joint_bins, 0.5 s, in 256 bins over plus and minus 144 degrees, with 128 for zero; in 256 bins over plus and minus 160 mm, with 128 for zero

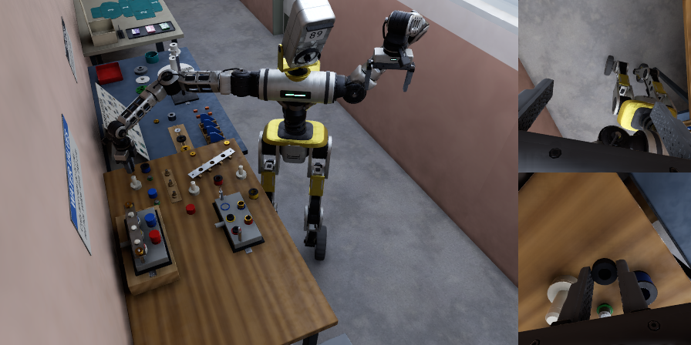R joints 103 93 -126 61 -79 70 -127, 268 -689 908, 0 0 -100, -100 -6 0, 27. L joints 9 144 25 92 -29 111 -157, 274 296 1380, 0 0 -100, 0 -100 0, 110. Torso joints 469. Base. Camera 1439 64 2097, -71 -12 -70, -14 99 -3

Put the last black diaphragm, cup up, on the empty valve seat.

131 133 142 148 117 142 139 56 128 128 128 128 128 128 128 255 128 128 128 128
